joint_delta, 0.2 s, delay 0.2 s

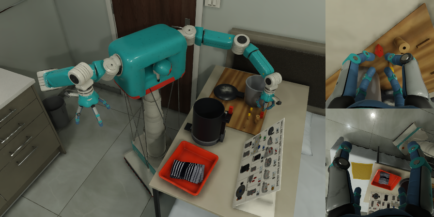R joints 54 104 -22 102 -66 116 114, 321 -494 450, 0 0 -100, 0 100 0, 126, tips 0 -73 123, 72 0 123, 0 72 123, -72 0 123. L joints 71 58 -86 55 -79 71 -47, 557 461 102, 0 0 -100, 56 -83 0, 31, tips 0 22 123, 22 0 123, 0 -22 123, -22 0 123. Torso joints 494. Base. Camera 1149 -697 1239, -59 40 -70, 59 81 -3

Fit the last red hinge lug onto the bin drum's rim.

Ri500500500r500500500 L495498499492497494500501t500500500i500500500m500500500r500500500 B500500500
